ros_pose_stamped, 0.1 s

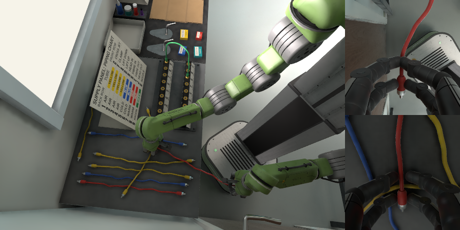R 560 -260 816, -2 4 -100, 86 51 0, 9, tips 19 -12 147, 18 12 147, -18 14 147, -18 -15 146. L 364 75 847, 3 -2 -100, -63 -78 0, 0, tips 18 1 145, 18 -7 147, -18 -12 146, -18 9 145. Base. Camera 647 -28 1776, -24 -31 -92, -83 55 3
right_pose: {position: {x: 0.5604, y: -0.2599, z: 0.8156}, orientation: {x: -0.497, y: -0.868, z: -0.013, w: 0.019}}
right_gripper: {position: 0.0087}
right_thumb: {thumb_x: 0.0186, thumb_y: -0.0125, thumb_z: 0.1469}
right_index: {index_x: 0.0184, index_y: 0.0122, index_z: 0.1470}
right_middle: {middle_x: -0.0184, middle_y: 0.0140, middle_z: 0.1465}
right_ring: {ring_x: -0.0184, ring_y: -0.0153, ring_z: 0.1465}
left_pose: {position: {x: 0.3643, y: 0.0750, z: 0.8468}, orientation: {x: 0.942, y: -0.335, z: 0.018, w: 0.005}}
left_gripper: {position: 0.0000}
left_thumb: {thumb_x: 0.0184, thumb_y: 0.0012, thumb_z: 0.1453}
left_index: {index_x: 0.0184, index_y: -0.0074, index_z: 0.1471}
left_middle: {middle_x: -0.0184, middle_y: -0.0123, middle_z: 0.1457}
left_ring: {ring_x: -0.0184, ring_y: 0.0094, ring_z: 0.1451}
base: {forward: 0.0000, left: 0.0000, turn_left: 0.000}

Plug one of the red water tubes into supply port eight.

right_pose: {position: {x: 0.5589, y: -0.2594, z: 0.8107}, orientation: {x: -0.496, y: -0.868, z: -0.015, w: 0.024}}
right_gripper: {position: 0.0000}
right_thumb: {thumb_x: 0.0186, thumb_y: -0.0071, thumb_z: 0.1469}
right_index: {index_x: 0.0184, index_y: 0.0062, index_z: 0.1470}
right_middle: {middle_x: -0.0184, middle_y: 0.0103, middle_z: 0.1466}
right_ring: {ring_x: -0.0184, ring_y: -0.0120, ring_z: 0.1466}
left_pose: {position: {x: 0.3646, y: 0.0748, z: 0.8469}, orientation: {x: 0.942, y: -0.335, z: 0.018, w: 0.005}}
left_thumb: {thumb_x: 0.0188, thumb_y: -0.0308, thumb_z: 0.1209}
left_index: {index_x: 0.0184, index_y: 0.0399, index_z: 0.1062}
left_middle: {middle_x: -0.0184, middle_y: 0.0332, middle_z: 0.1110}
left_ring: {ring_x: -0.0184, ring_y: -0.0345, ring_z: 0.1108}
base: {forward: 0.0000, left: -0.0001, turn_left: 0.000}
